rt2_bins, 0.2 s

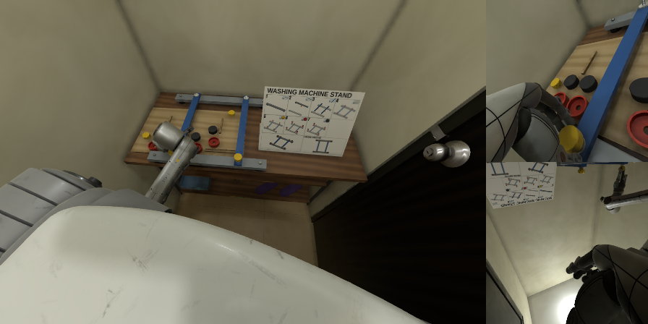R 79 -290 192, 44 -35 82, 51 85 9, 104, tips 9 -10 133, 25 112 135, 7 113 135, -11 113 131. L 409 493 84, 0 1 -100, -29 -96 -1, 38, tips 14 -23 134, 26 -77 135, 7 -78 136, -11 -44 71. Base. Camera 113 27 719, 49 20 -85, 38 -93 0

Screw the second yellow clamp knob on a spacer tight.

0 128 128 128 128 128 128 0 128 128 128 128 128 128 128 128 128 128 128 128 128 128 128 128 127 128 164 128 127 128 128 128 128 128 129 128 128 128 128 128 128 128
